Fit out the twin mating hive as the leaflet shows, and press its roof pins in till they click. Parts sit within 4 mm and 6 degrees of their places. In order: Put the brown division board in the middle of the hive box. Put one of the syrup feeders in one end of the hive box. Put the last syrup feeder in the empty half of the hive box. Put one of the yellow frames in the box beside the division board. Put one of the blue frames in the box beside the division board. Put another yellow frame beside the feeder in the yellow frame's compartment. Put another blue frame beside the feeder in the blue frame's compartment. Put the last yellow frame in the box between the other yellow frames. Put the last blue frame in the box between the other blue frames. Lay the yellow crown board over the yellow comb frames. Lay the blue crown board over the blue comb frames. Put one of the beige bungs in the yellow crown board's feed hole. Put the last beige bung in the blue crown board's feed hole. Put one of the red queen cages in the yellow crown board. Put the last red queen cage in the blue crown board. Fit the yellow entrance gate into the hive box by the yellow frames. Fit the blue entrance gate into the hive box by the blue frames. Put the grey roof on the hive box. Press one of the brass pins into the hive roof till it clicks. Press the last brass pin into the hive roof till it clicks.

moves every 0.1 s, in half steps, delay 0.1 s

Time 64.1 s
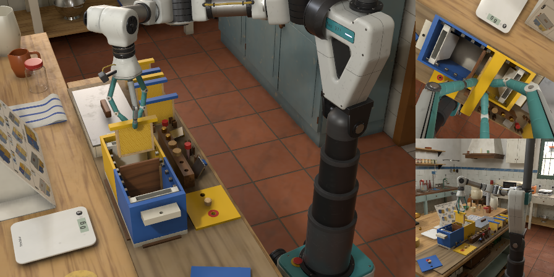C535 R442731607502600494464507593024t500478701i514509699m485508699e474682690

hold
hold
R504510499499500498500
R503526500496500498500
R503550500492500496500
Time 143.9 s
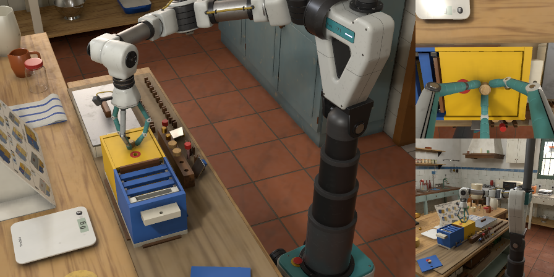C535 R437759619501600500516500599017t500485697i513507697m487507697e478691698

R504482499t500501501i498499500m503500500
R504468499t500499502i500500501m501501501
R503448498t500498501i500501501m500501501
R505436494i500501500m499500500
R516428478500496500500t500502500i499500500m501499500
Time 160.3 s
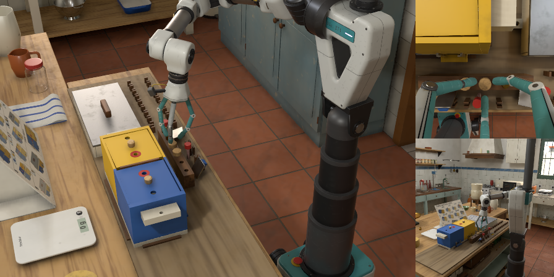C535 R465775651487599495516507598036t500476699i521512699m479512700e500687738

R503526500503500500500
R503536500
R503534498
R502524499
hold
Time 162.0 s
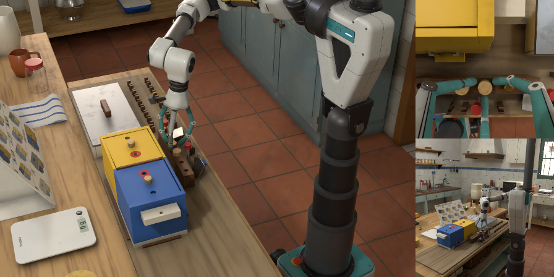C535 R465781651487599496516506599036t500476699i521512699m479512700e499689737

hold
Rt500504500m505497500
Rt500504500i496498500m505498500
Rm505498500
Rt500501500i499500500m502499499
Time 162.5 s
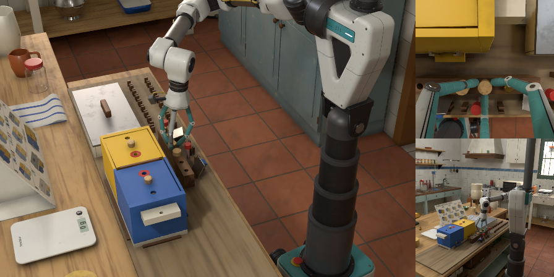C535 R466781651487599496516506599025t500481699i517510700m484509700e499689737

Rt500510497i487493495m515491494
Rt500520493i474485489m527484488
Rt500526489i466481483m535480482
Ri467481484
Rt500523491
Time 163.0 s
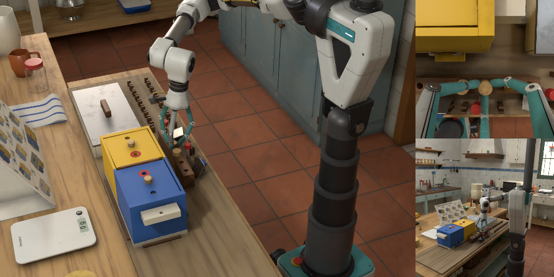C535 R466781651487599496516506599021t500484697i515510699m485509699e499689737

Ri468480484m535480482
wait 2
R502482499
R502464499
R498428497
R495398494
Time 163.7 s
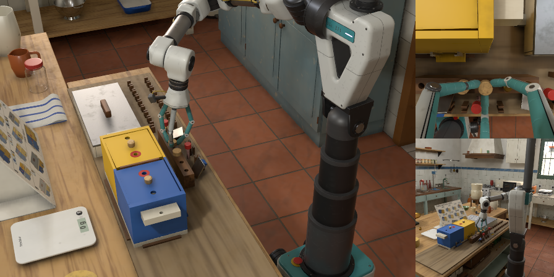C535 R465778651487599496516506599021t500484697i516509699m485509699e499688738

R479372483
R464366472
R448386462
R439416456
R426448449e455502441
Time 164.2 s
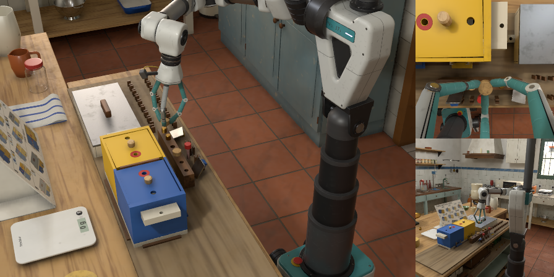C535 R458754646487599496516507599021t500484697i516509699m485509699e494685732

R412470441e451506429
R405494434e451510422
R403512433
R423520445
R447518463t500522492i466481483m535481482
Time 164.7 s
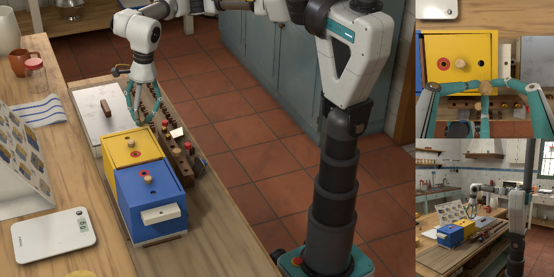C535 R439751633488599496516506599021t500484697i516509699m485509699e483687715

R475510481
R492504493
hold
hold
hold
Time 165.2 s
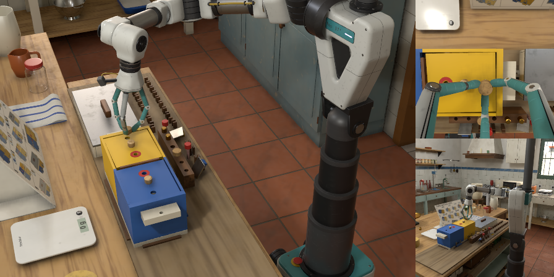C535 R434753630487599496516506599021t500484697i516509699m485509699e482688712

hold
hold
hold
R503498500
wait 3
R503506498498500501500
R502514496
R500522497
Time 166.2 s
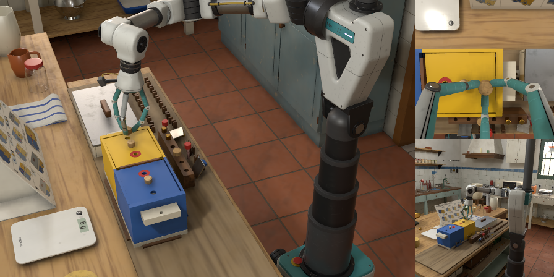C535 R434754630487599495516507599021t500484697i516509699m485509699e482689713

R502522499t500521493i466482483m536481482
R503524498
R504522499
R504524499
R503526500
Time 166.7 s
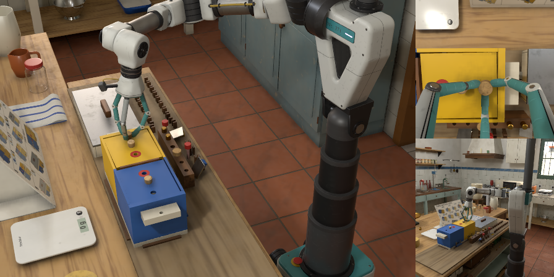C535 R433758630486599495516508598021t500484698i516509698m486509699e483690713

R502524499i466483484m535482483
Rt500524491i467481485m532480484
hold
hold
R503510500t500512496i483491494m517490494
R503498500t500501500i499500500m500500501
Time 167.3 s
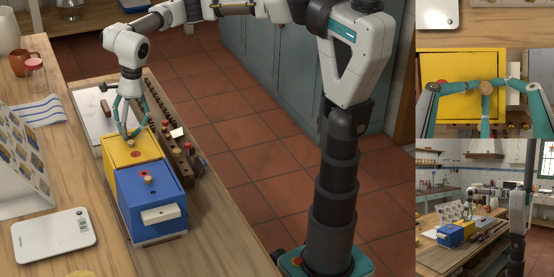C535 R434758629486599495516508598021t500484698i517509698m487509697e483690713

R504496499t500499500i500501500m499501501
Rt500499500i501501500m499501500
Rt500498500i501501500m498501500
Ri501501500
Rt500499500
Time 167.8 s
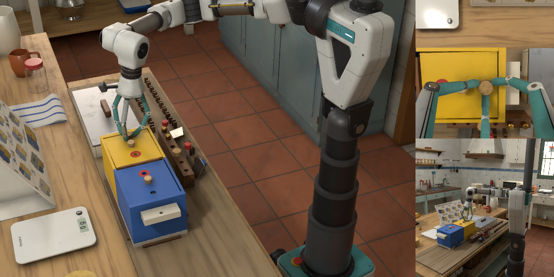C535 R434758630487599495516507598027t500481698i520510699m485510698e483690713

Rm498501501
R502496499i499500500m497501501
R502494499
R502484499
R504472499
R508456501t500499500i501500500m498501500
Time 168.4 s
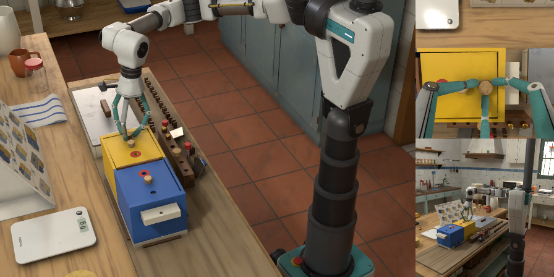C535 R433756629487599495516507598029t500480698i519511699m482511698e483689713

R518452504t500497501m498501501
R547458512t500497501i502501501m498501501
R580474522t500497501m498500501
R613498532m499500500
R630524539m499500500
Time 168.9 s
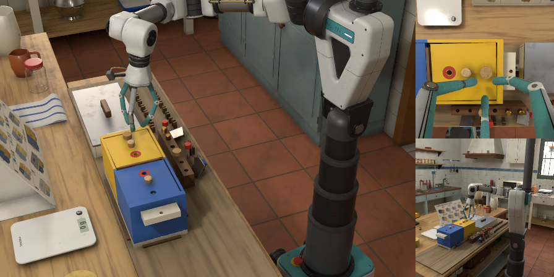C535 R444749633486599495516507598035t500476699i521512700m480512699e485687719

R627558539
R614584534
R589602525
R565602516
R541584511
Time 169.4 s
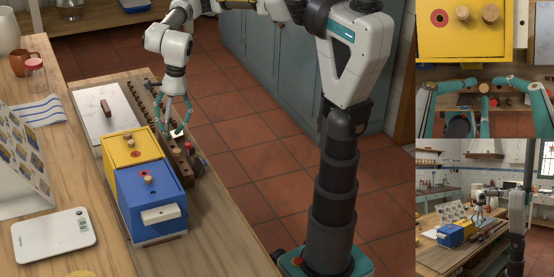C535 R466767640486599495516507599035t500476699i521512700m479512699e493690730

R525558506
R512530503
hold
hold
R503498498
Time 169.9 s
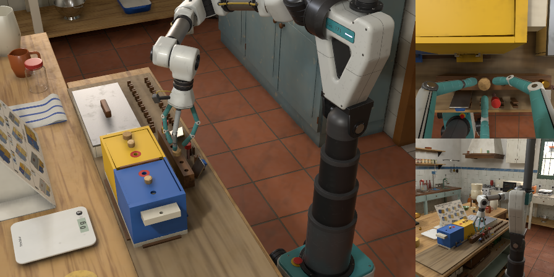C535 R469775641487599495516507598035t500476699i521512700m479512699e494692731

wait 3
R503512498
R503526498
R504536499
R503534500
R502522499
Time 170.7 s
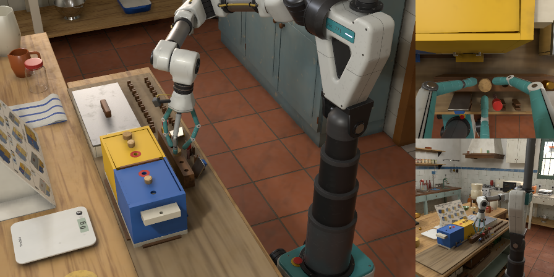C535 R470779641487599495516507598035t500476699i521512700m479512699e494694730

hold
hold
R503498500
hold
Rt500502500i497499500m502499500
Rt500504500i495498500m504498500
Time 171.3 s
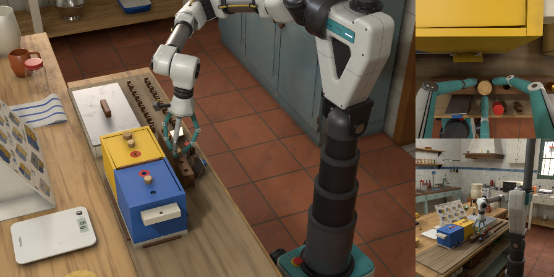C535 R469781641487599495516507598034t500477699i521512700m479512699e494695730

Rt500504500i495497500m504498500
Rt500504500i495497500m504498500
Rt500504500i495497500m504498500
Rt500501500i498499499m501499500
Rt500510496i486492494m513492495
Rt500520492i474485487m526485488
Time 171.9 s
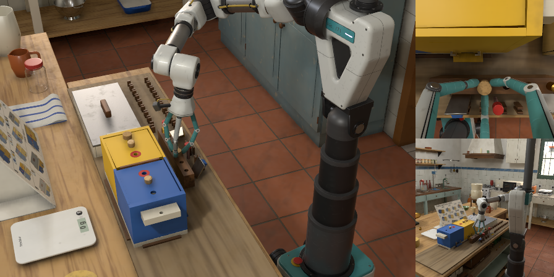C535 R469781641487599495516507598025t500481700i516509700m483510700e494695730

Rt500527489i466480483m535480483
hold
Rt500525491i468480484
Rt500524491
hold
hold
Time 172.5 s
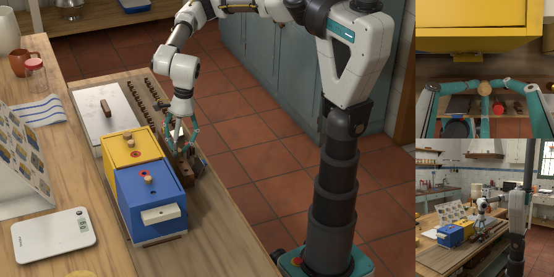C535 R469781641487599495516507598021t500483698i514509699m484510699e494695730

R502484499e501488504
R503468498e499482506
R502442489
R499424473
R494404442
R489392413
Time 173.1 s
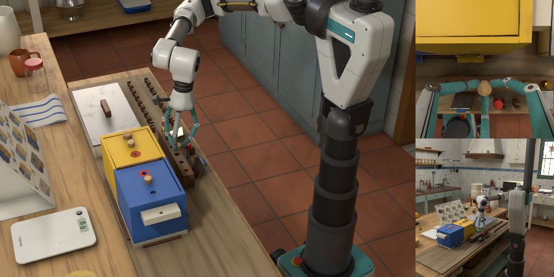C535 R469772638487599495516507598021t500483698i514509699m484510699e492692728

R485388388
R484390377
R483396369
R484406364
R482426355
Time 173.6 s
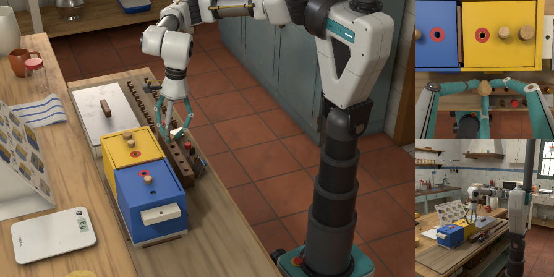C535 R465749614487599495516507598021t500483698i514509699m484510699e478690701

R482450348500498500500
R480484345
R480516345
R482542358
R484554377
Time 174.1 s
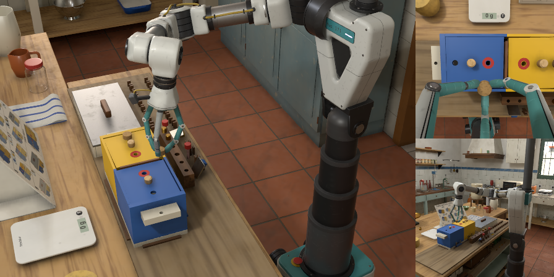C535 R461744582488599496515506599021t500483698i514509699m485510699e474690669

R489550410
R494540442m534479482
R497520470
hold
hold
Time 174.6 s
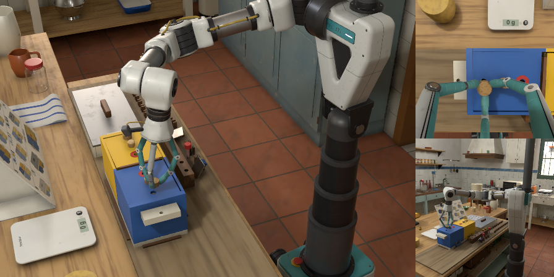C535 R458753566488599495515506599021t500483698i514508699m485509699e476692657

hold
R502506499498502501500
R500516497
R500522497
R500524497
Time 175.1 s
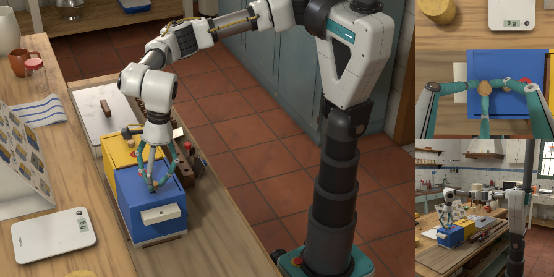C535 R458755565487599495516507598021t500483698i514508699m485509699e476693657

R503524498
R504522499
R503526500
R502526499
R502524499
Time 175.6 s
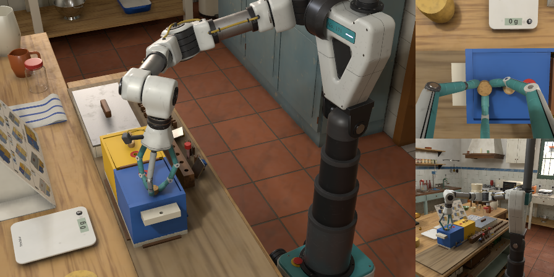C535 R458758565487599494516508598021t500483698i514508699m486509698e476695657

Rt500525491m531481486
R500522500502500499500
R500522500
hold
R502520499t500519493i474486489m524485491
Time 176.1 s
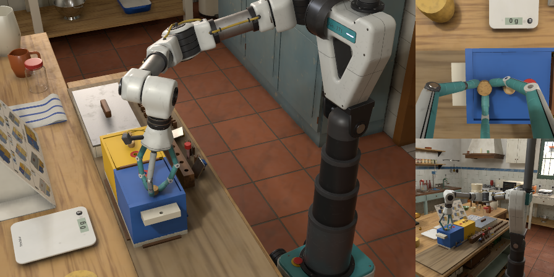C535 R458758565487599494516508598021t500483698i515507699m486509697e476695657

R502510499t500507498i491495497m508495498
R504500499t500499500i500500501m500500501
R504496499t500499500i501501500m499501500
Rt500499500i501501500m498501501
Rt500498500i501501499m497501500
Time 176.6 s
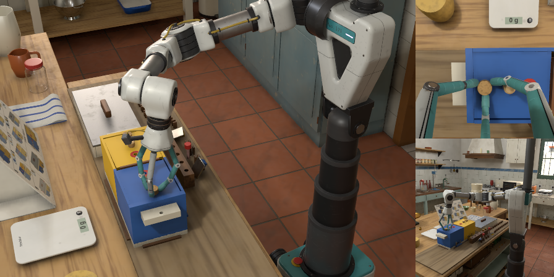C535 R458758565488599495516507598026t500480698i518509699m485510697e476695657

hold
Rm497501501
Rt500501500
hold
R503496500t500499501i501502500m496501502
R503484500t500501500i495499499m501498501
R503468500t500506498i490495497m507495498
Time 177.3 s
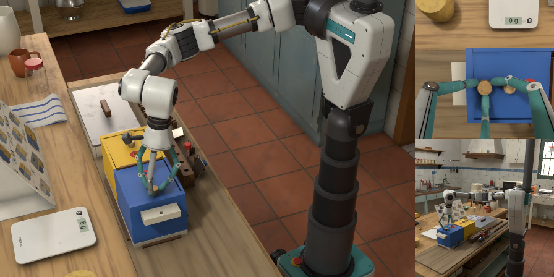C535 R458758565487599495516507598029t500478699i519510699m483511698e476694657

R503448500t500499501i501501501m498500501
R504440509500502500500i504502501m496502501
R503446540502506499500
R501460577500510497500m498501501
R500480618499514496500
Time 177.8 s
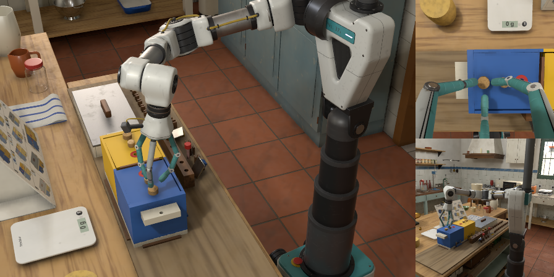C535 R458748569487599495518507598032t500478700i519511699m480511699e474690662

R502496647498518494500
R501508663501520494500
R502510667502522493500
R503512666502520493500
R503512666502522493500
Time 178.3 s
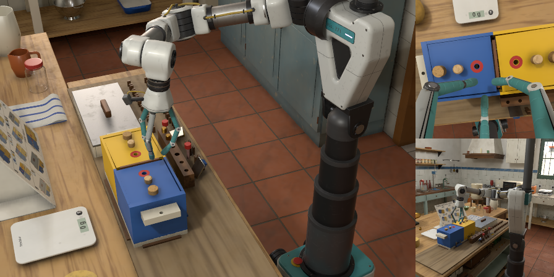C535 R458748601490599496531507595032t500478700i519511699m480511700e476691694

R502512664502520493500
R502516664502522493500
R504522663502520493500
R502528662501520494500
R502536662501520494500
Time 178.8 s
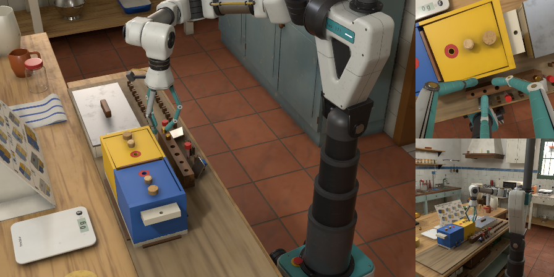C535 R458752636494600497546505589032t500478700i519511699m480511700e490688726

R503544659501520494500
R500556656502520493500
R502566647504520495500
R501576633502518496500
R502578614502514496500
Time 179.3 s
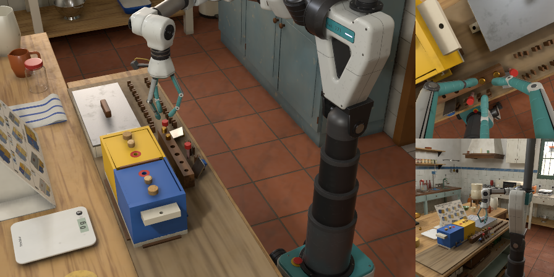C535 R458764670498600499559502581032t500478700i519511699m480511700e507680747

R503564583500510497500
R501546554502506499500
R502524526
hold
hold
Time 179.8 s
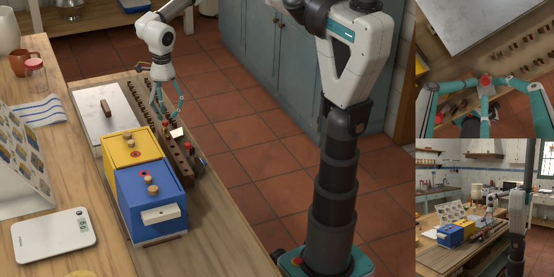C535 R458775685500600499563501577032t500478700i519511699m480511700e513677751

R503498500
hold
R503500500
R500506497
R499516496
R499526496
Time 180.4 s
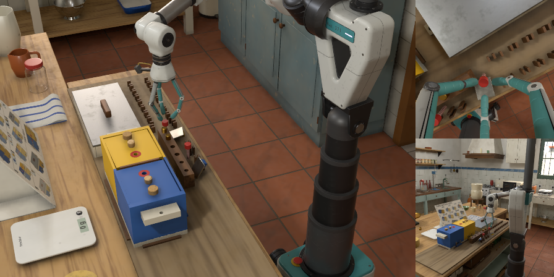C535 R458777685500600500563500577032t500478700i519511699m480511700e512678751

R500532497
R503530498
R503524498
hold
R502504499
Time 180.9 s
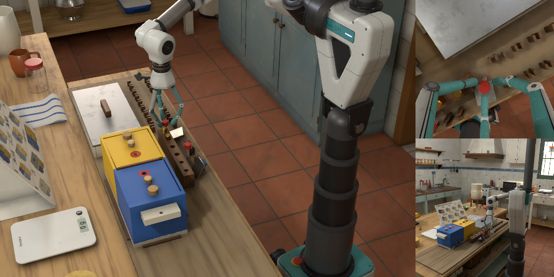C535 R457783685500600500563500577032t500478700i519511699m480511700e511680750

hold
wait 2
Rt500504500i498499501m503498500
Rt500506500i496498501m505497500
Rt500506500i496498500m505497500
Rt500506500i494497500m505497500
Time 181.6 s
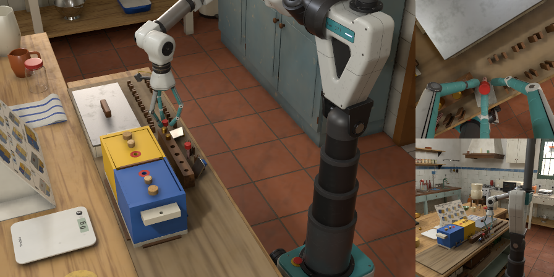C535 R457783685500600500563500577022t500483700i516509700m485509700e511680750

Rt500506500i494497500m505497500
Rt500501499i498499499m502499499
Rt500506497i493495496m508496496
Rt500511496i486491494m515492494
Rt500514495i482489493m518490493
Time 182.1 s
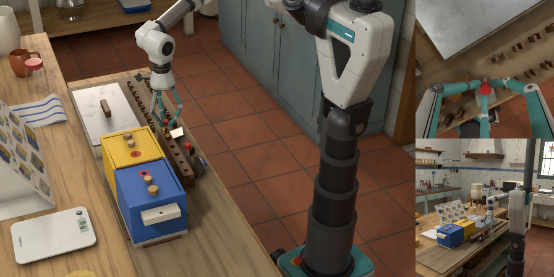C535 R457783685500600500563500577017t500486699i514508699m487508699e511680750

hold
hold
R504482499
R503464498i482490493
R502440496
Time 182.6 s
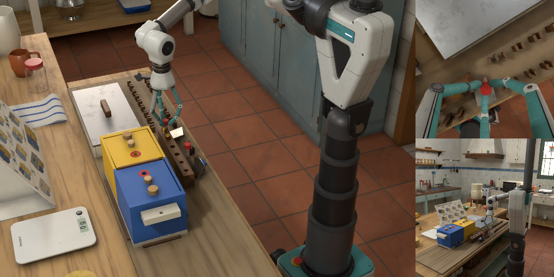C535 R457781685500600500563501577016t500487699i514508699m487507699e511679750

R501420492502500499500
R498396474502496499500
R493376455500492500500
R488368428500486500500
R485370408500482500500e444514452
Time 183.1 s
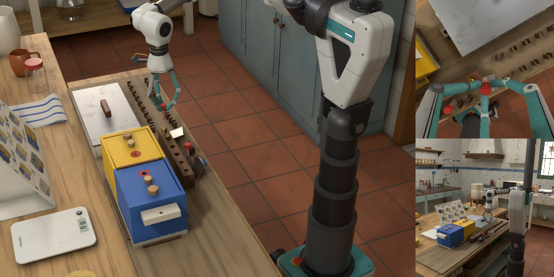C535 R456760678500600500560501580016t500487699i514508699m487507699e510678749

R482380393502478499500
R480392387502478499500
R479406380500476500500
R478418376500476500500
R476438363501474502500
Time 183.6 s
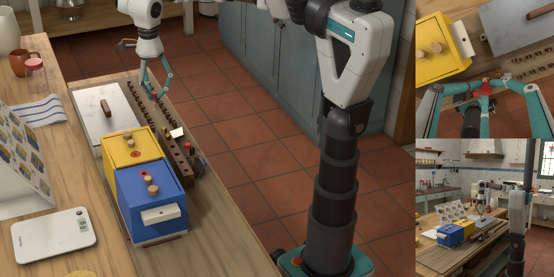C535 R451738655500600500546500589016t500487699i514508699m487507699e492682731

R472458351501470502500
R471490343501468502500
R471516343500468500500
R475542355500472500500
R477554374498476501500
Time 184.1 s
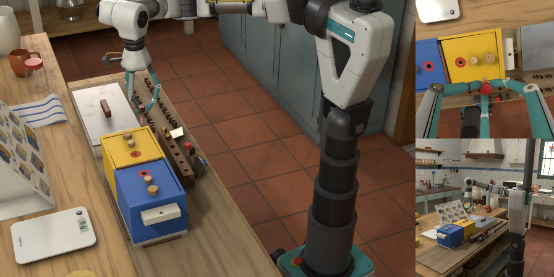C535 R444736622501600501525499597016t500487699i514508699m487507699e477686701

R485552408500482503500
R492538440500488503500
R497520470
hold
hold
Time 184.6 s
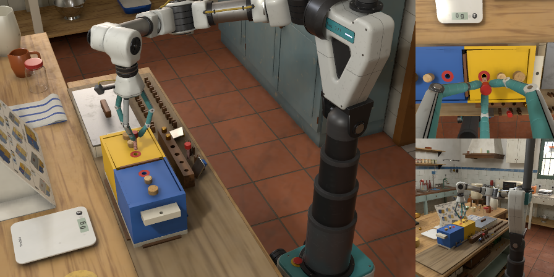C535 R442744609500600501517499599016t500487699i514508699m487507699e475689689

R503498500498500501500
hold
R503498498
R504500495
R502504493504498499500
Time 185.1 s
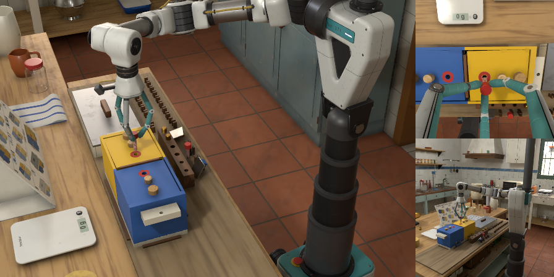C535 R442744609500600500517500599016t500487699i514508699m487507699e475689689

R502512493506498501500t500512496i482489492m518491493
R501516494506500501500
R502518496
R503516498503500500500
R504510499
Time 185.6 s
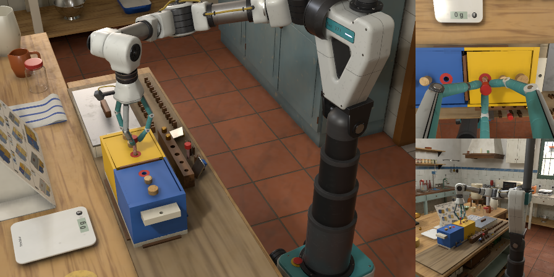C535 R441748608500600503516497599016t500487699i514508699m487508699e475690687

hold
hold
hold
R503508500
R502522499
R503538500
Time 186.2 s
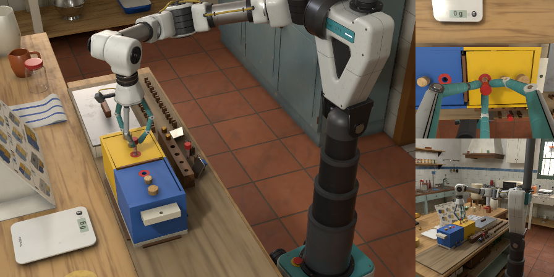C535 R441750608500600504516496599016t500487699i514508699m487508699e475691687

R504544499
R504540499
R502528499
hold
R502504499
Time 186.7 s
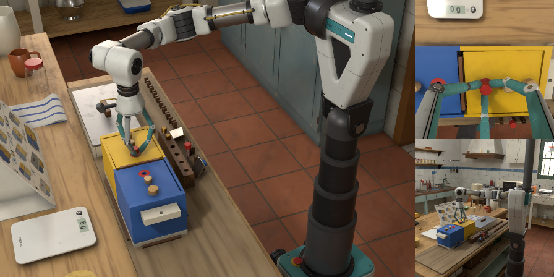C535 R441758608500600504516496599016t500487699i514508699m487508699e476694687

hold
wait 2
Rt500509498i486493495m514493495
Rt500503499i495497498m505498498
Rt500499500i501500500m499500500
Rt500499500i501500500m499500500
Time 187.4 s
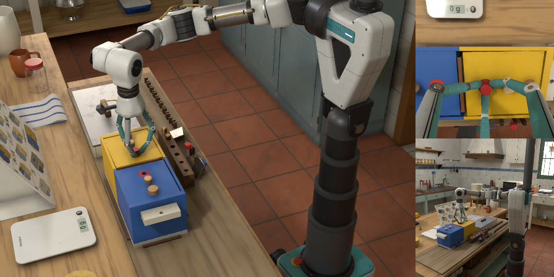C535 R441758608500600504516496599018t500487699i515509699m486509699e476694687

Rt500498500i501500500m499501500
Rt500497500i502501500m498501500
Rt500493500i504502500m495503500
Rt500492501i505503500m494503500
Rt500492501i505502500m495503500
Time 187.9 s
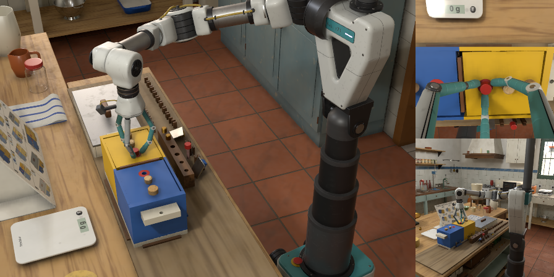C535 R441758608500600504516496599029t500481699i519511699m482511699e476694687

Rt500493501i502501500m498501500
Rt500494501i499499500m501499500
hold
hold
R503486498t500497501
